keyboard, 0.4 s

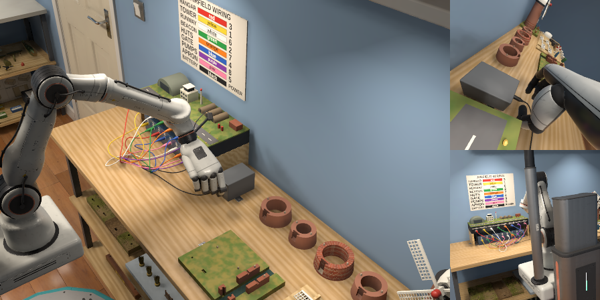R -40 1132 1332, 9 99 5, 55 -1 -84, 21, tips 24 37 155, 24 97 156, 9 62 105, -14 57 92, -31 56 82. Base. Camera 1181, 0 59 81, 100 0 0

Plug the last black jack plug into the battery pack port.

> a36 r70 s6 z4 thumb 0 0 -1 little 0 -1 3
